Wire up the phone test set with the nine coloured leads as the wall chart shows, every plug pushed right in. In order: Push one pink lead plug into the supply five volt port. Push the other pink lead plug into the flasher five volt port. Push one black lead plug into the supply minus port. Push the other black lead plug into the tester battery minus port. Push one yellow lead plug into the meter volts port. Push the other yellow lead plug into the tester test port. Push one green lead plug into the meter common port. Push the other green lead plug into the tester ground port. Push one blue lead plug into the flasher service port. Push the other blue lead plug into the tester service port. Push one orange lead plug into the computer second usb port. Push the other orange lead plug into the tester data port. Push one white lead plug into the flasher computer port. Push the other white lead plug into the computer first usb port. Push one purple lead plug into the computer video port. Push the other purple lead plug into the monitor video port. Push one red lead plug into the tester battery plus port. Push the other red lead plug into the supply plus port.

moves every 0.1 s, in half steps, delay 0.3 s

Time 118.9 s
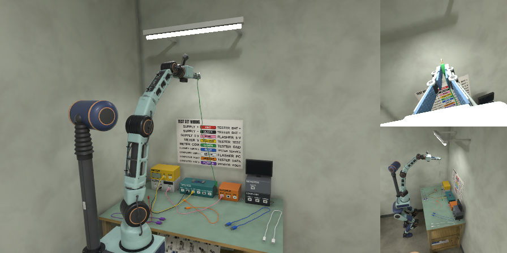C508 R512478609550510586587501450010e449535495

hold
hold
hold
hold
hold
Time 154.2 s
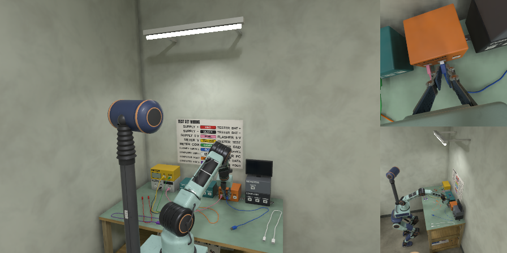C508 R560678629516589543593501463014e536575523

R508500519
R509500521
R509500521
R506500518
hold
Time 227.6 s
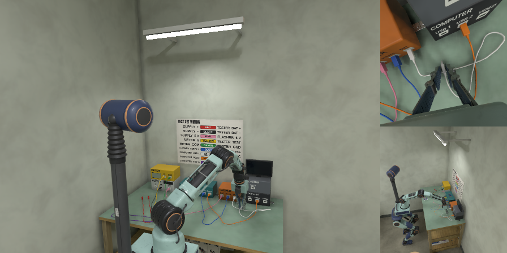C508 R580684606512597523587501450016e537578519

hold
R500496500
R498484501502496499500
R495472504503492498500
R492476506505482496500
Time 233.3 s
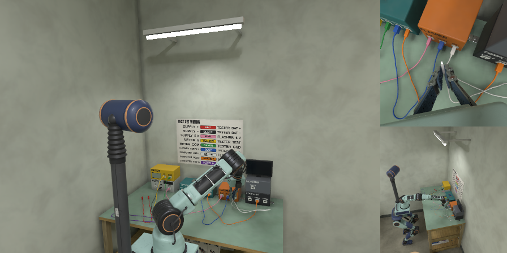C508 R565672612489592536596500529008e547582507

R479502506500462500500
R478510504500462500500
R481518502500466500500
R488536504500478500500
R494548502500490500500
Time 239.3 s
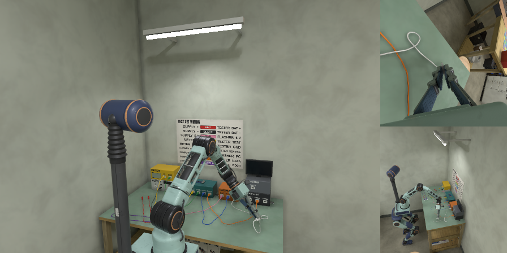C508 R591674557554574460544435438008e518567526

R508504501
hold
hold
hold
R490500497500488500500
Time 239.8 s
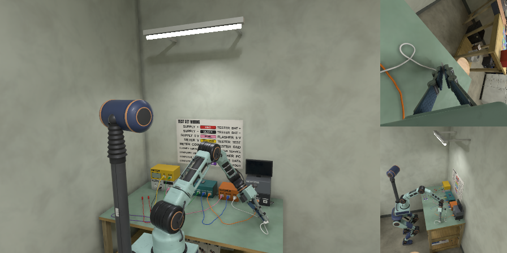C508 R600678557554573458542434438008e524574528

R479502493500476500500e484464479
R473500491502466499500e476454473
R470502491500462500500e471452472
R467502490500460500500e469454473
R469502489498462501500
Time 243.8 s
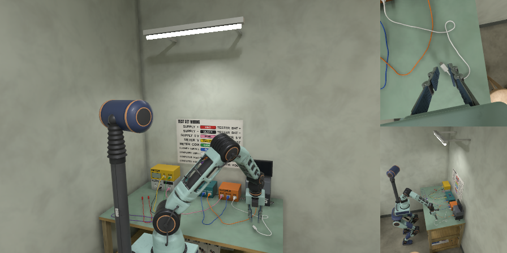C508 R587674550508596528596500474028e536556475

R500508500488484501497
R498508501488484501500
R500508503488484501496
R500508503488482501500
R500508500490482500497
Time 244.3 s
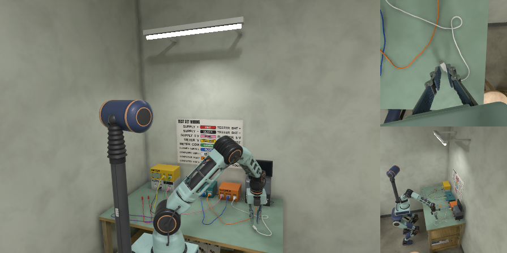C508 R587676550503598519599500488018e539560478

R500506500489482499500
R498506501489484499500
R500508503489484499500
R500510500492486499500
R500516500494492499500
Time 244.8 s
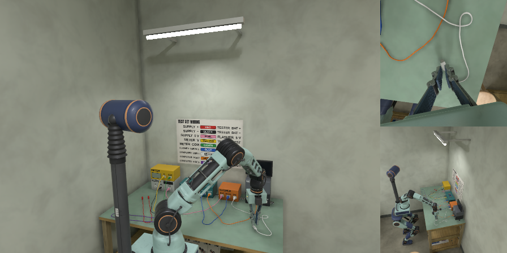C508 R586678550500600509600500505011e542563483

R500518500497496500503
R498514501500500500503
R498506501500500500496
R497502500
R497502500
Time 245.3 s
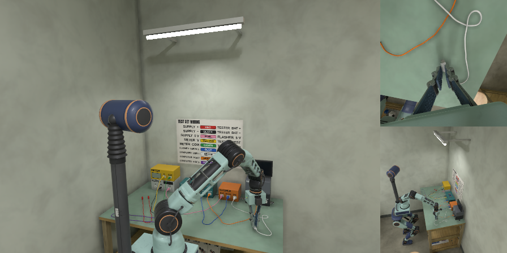C508 R586682551500600502599500515014e544566488

R494502499
R494504499
R494504499
R494504499
R493500498
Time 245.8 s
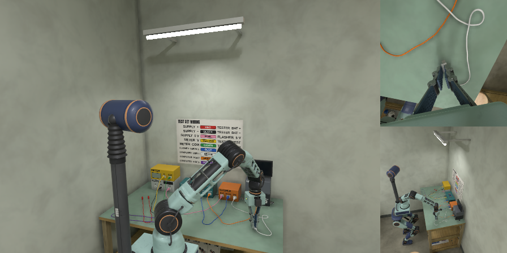C508 R585683551500600502599500515007e543566488

R492498499
R492498499
hold
R497500500
R500500500500500500493
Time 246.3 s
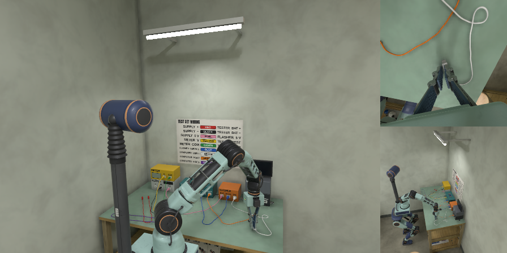C508 R584683550500600502599500515007e543565488

R500500500
hold
hold
hold
R508500501
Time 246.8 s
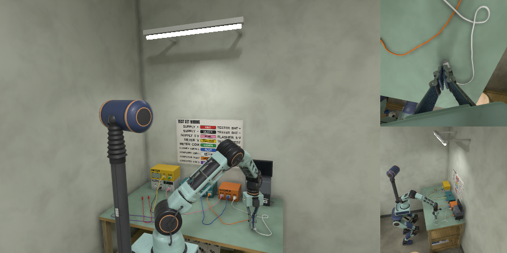C508 R583683550500600502599500515000e542565488

R515500503
R517500502
R514502502
hold
R503504500500500500517
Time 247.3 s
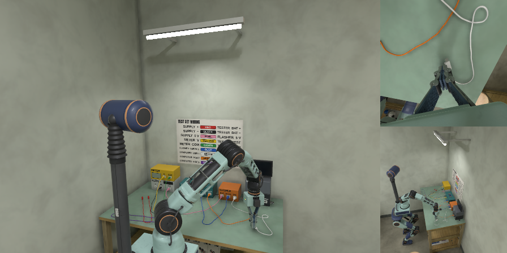C508 R585682551500600502599500515000e543566488

hold
R500504500500500503500
R502506499498500517500
R506508501495500529500
R507510502494500535500
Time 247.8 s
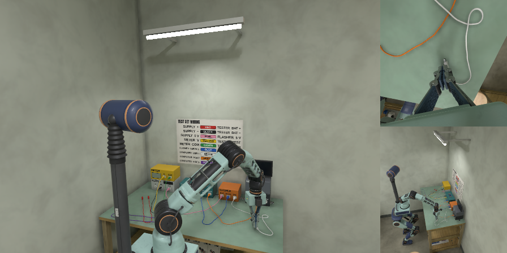C508 R587682551500600502599500515004e544566488

R504512502494500538500
R500514500495500539500
R497516500495500536500
R492514499497500522500
R489508499
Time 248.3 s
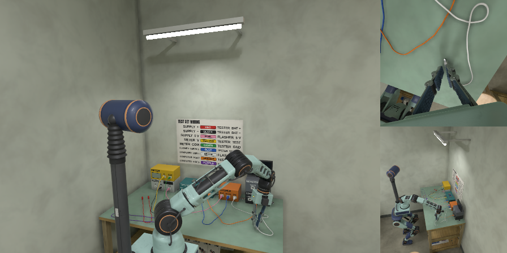C508 R589682551473596498595527514015e555584492

R486506498
R488502497
R490500497
R490498497
R489500499
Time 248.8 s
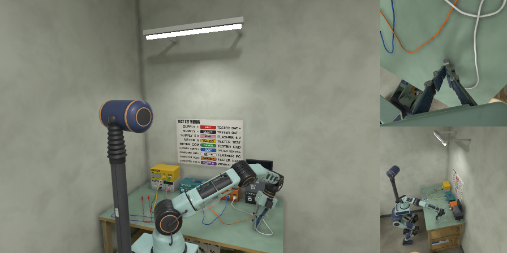C508 R586684551460592496591540514014e557590494

R490500500500502497500
R494502499502502486500
R496502498505500474500e475440474
R493502498506500465500
R493500498506500465500
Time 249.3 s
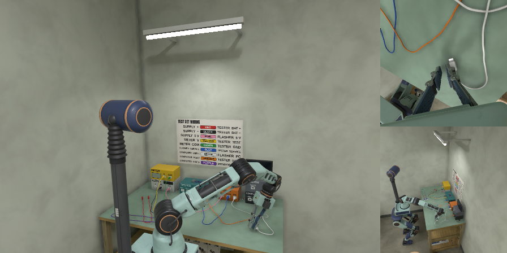C508 R583684550461592497591539513017e556587492

R496500498506500478500
R499498498507500489500
R502500499508500497500
R499498498508500497500
R499500498509502495500
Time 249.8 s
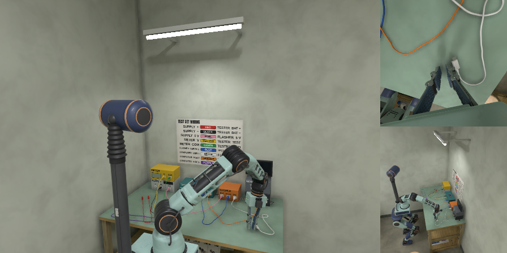C508 R582684550486599501598513514017e548571487

R499500498509502495500
R499500498508500497500
R499500498508500497500
R499500498509500495500
R499500498509500495500
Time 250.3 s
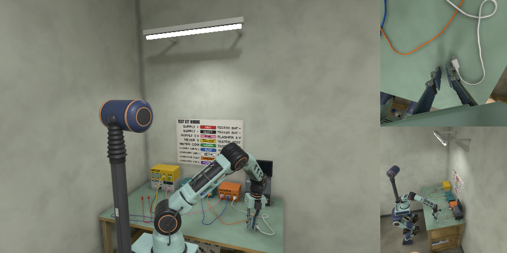C508 R582684550491599509599508514017e546567483

R499500498509500495500
R499500498508500497500
R499500498508500497500
R500500500508500497500
hold
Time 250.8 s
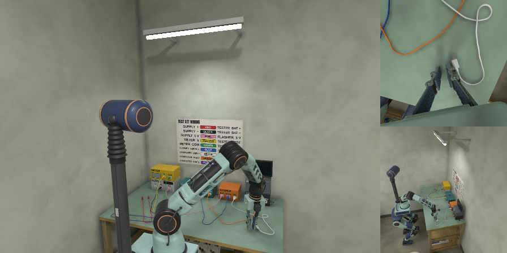C508 R582684549495598517599502515017e544565478

hold
R500500500
hold
R500498503
R497494512
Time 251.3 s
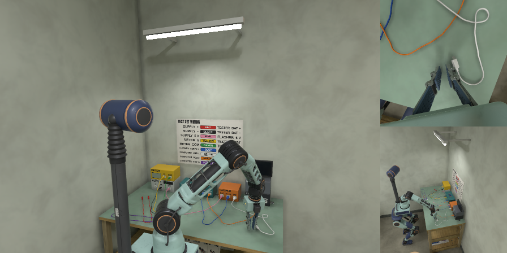C508 R582684549497598521599500515017e544563476

R497484522
R497462522
R498442517500500500505e485482494
R498444501
R504462482500500500507
R503484472
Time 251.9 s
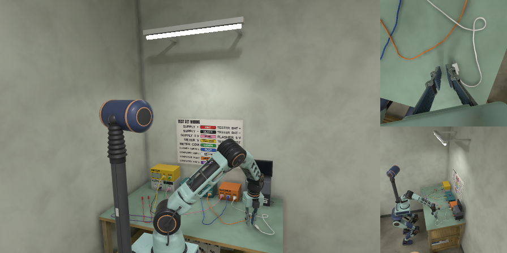C508 R581678553497598521599500515017e542562477

R503504472
R504508482
R502504493
hold
hold
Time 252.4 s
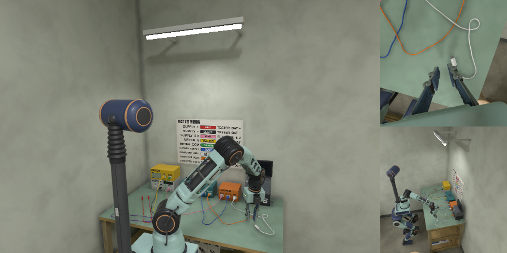C508 R582672548498598521599499515026e539558472

hold
R518504506500496500500
R537508515500490500500
R542512518498490501500
R537508515498490501500
R520504510
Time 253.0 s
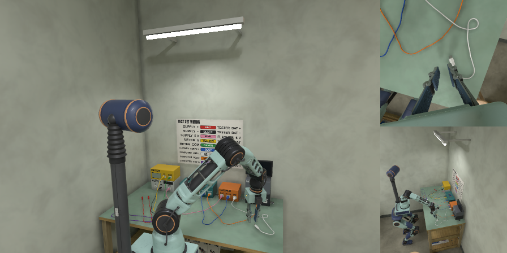C508 R585673549497598521598500518026e542561473

R510502503
hold
hold
R500500500
hold
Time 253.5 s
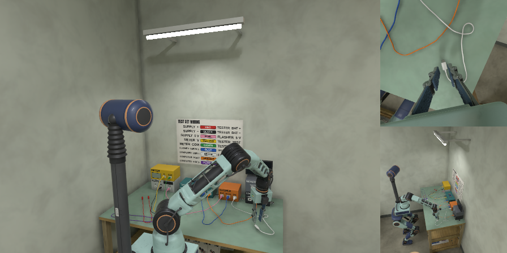C508 R591674551495598520597500522026e546566475

R500500500499500498495
R498506501496500498500
R498512501490500497488
R500516503485500497500
R498516504481500495493
R497518502481500495500
R497520502485502497500
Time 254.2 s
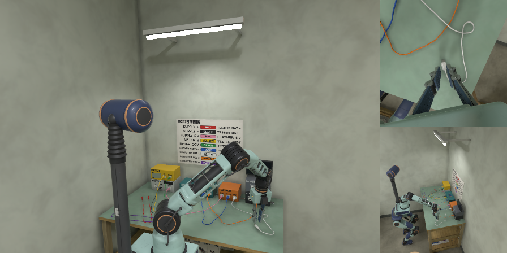C508 R591676551497599515597500522014e546566480

R498520501490502497500
R500518500
R500510500
R500504500
R497502500
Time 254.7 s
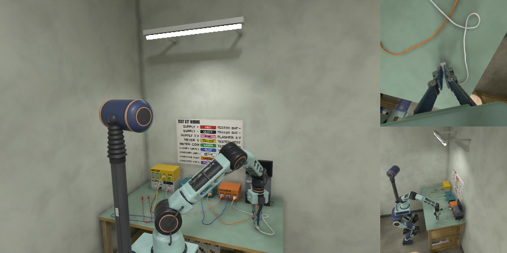C508 R590681552500600502598500522007e546569488

R496504498
R496504498
R494504499
R494504499
R494504499
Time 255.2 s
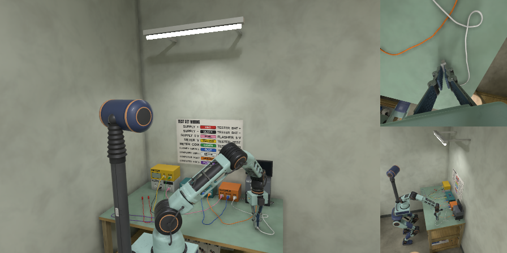C508 R589682552500600502598500521007e546569488

R493500498
R490498497
R492498499
R496498501
hold
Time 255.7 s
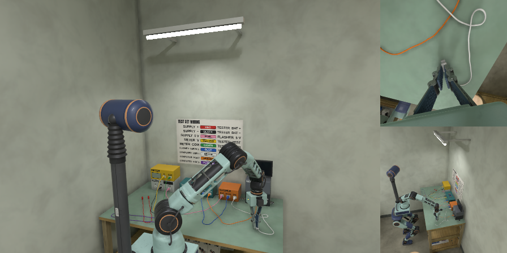C508 R588683552500600502598500522007e545568488

hold
R500500500500500500493
hold
hold
hold
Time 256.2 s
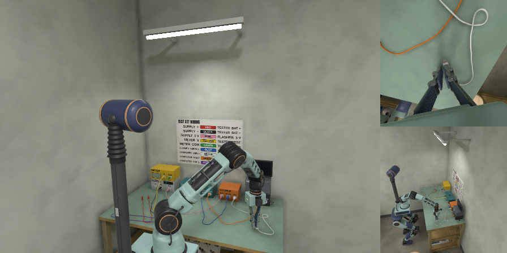C508 R587683552500600502598500522007e545567488

hold
R508500501
R515500503
R516502505
R512504503
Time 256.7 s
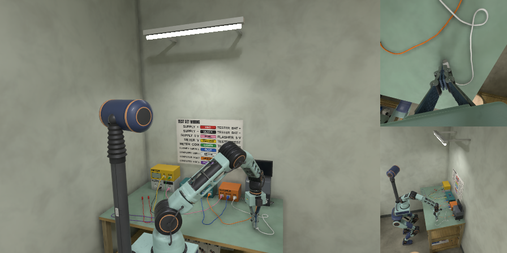C508 R587683552500600502598500522000e545568488

R510506503
R503506500500498500517
hold
R500506500500500503500
R500508500498500517500
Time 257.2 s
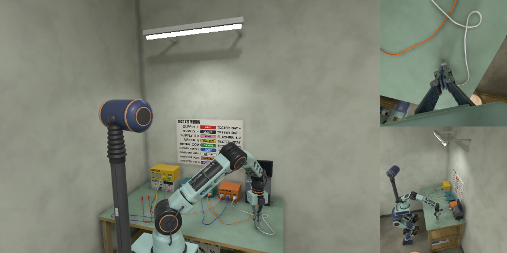C508 R590682552500600502598500521000e546569489

R503508500493500531500
R507512502491500535500
R504514502493500536500
R500514500492500539500
R496516501493500536500
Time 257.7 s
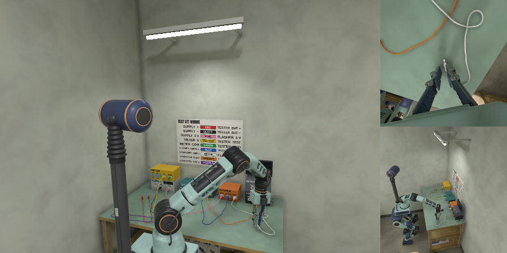C508 R591682552489599500597511522017e550575490

R489516499496500524500
R482514496497500510500
R486504495
R489500496
R489502496
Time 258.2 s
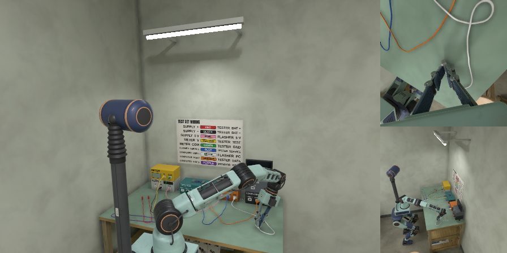C508 R591684552461592494590540520015e558595498

R488504497
R488506497
R486508495500500500500
R486510495503500488500
R488512497505500474500e480436465
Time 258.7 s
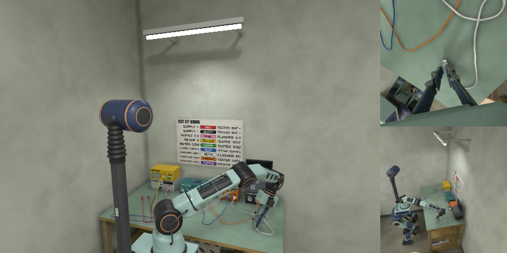C508 R589683552461592494590539520016e557592496

R488514497508500468500
R489512496509500470500
R489512496508500481500
R495510496507500492500
R498510497506500498500
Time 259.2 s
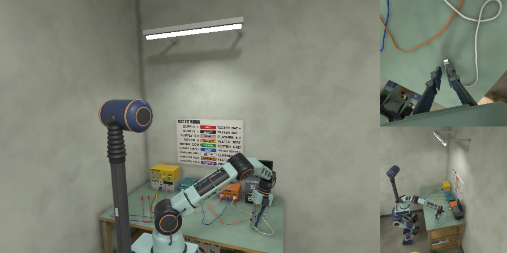C508 R587683551478598497595522521016e553579490

R496510498507500499500
R496510498509502498500
R498510497509502498500
R496510498509500498500
R498510497510500500500
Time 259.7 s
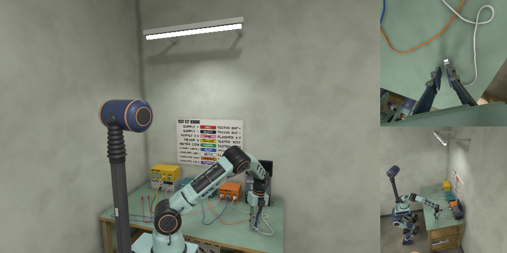C508 R586683551490599504597509522017e549571485

R498510497508500501500
R498510497507500499500
R496510498509500498500
R496510498509500498500
R496510498507500499500
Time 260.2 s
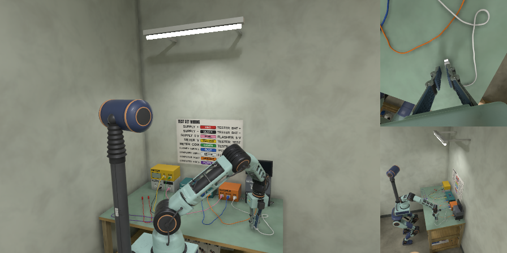C508 R586683550493599513598504522017e548569480

R497510500506500501500
R499510498503500500500
hold
hold
R494494512
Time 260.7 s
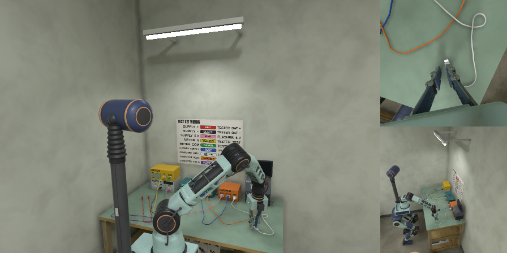C508 R586683550496598521598499522017e546566475

R492476526
R494446528
R497428515500498500509
R504454489497496500500
R507492469496496501500
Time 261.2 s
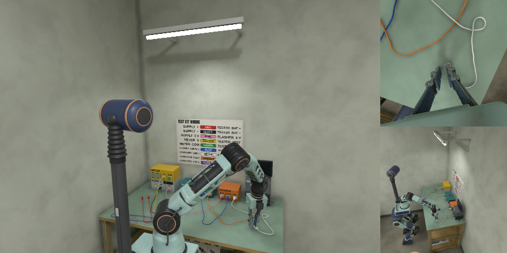C508 R585681553496598521598499522017e546566477

R506510472
hold
hold
hold
R504508502496500498495
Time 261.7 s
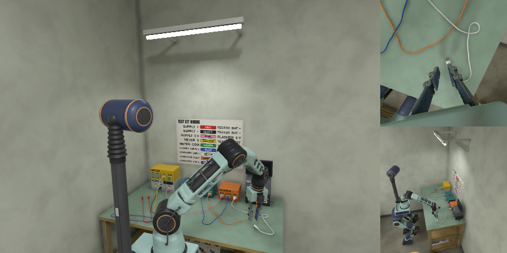C508 R585672550496598519597500524026e542562475

R509514505489498496487
R512520509485498497500
R513522507484500495490
R512526506484500495500
R511526507486500495500
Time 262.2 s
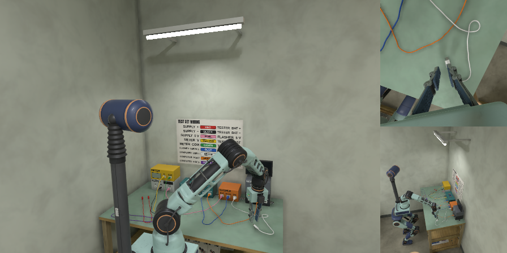C508 R586674551497599513597500525013e543564480

R508522504492500496500
R503518500
R500510500
R500506500
R498502501
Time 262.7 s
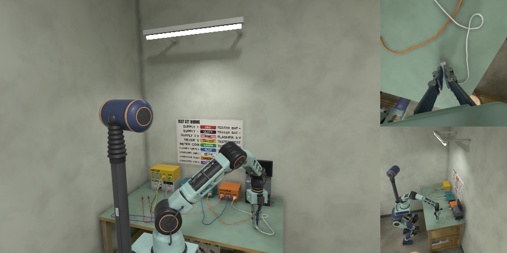C508 R589681552500600502597500525006e545568488

R497502500
R494502499
R493504498
R493504498
R495504496
